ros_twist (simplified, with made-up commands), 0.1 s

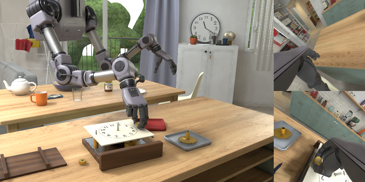R 605 -436 942, -1 2 -100, 73 -69 -2, 25, tips 15 27 124, 22 67 125, 5 67 125, -12 42 58, -28 39 54. L 550 280 1026, 0 0 -100, -100 0 0, 96, tips 15 12 123, 26 -105 124, 5 -106 125, -16 -106 122, -40 -102 103. Base. Camera 889 -1375 1301, -29 93 -23, 95 30 2

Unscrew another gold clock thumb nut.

right_twist: {linear: {x: -0.005, y: -0.003, z: -0.002}, angular: {x: -0.01, y: -0.04, z: -1.98}}
right_gripper: {position: 0.027}
right_thumb: {thumb_x: 0.000, thumb_y: 0.000, thumb_z: 0.000}
right_index: {index_x: 0.000, index_y: 0.016, index_z: 0.000}
right_middle: {middle_x: 0.000, middle_y: 0.000, middle_z: 0.000}
right_ring: {ring_x: 0.001, ring_y: 0.003, ring_z: 0.011}
right_little: {little_x: 0.002, little_y: -0.009, little_z: 0.025}
left_twist: {linear: {x: 0.000, y: 0.000, z: 0.000}, angular: {x: 0.00, y: 0.00, z: 0.00}}
left_gripper: {position: 0.096}
left_thumb: {thumb_x: 0.000, thumb_y: 0.000, thumb_z: 0.000}
left_index: {index_x: 0.000, index_y: 0.000, index_z: 0.000}
left_middle: {middle_x: 0.000, middle_y: 0.000, middle_z: 0.000}
left_ring: {ring_x: 0.000, ring_y: 0.000, ring_z: 0.000}
left_little: {little_x: 0.000, little_y: 0.000, little_z: 0.000}
cmd_vel: {linear: {x: 0.000, y: 0.000}, angular: {z: 0.00}}
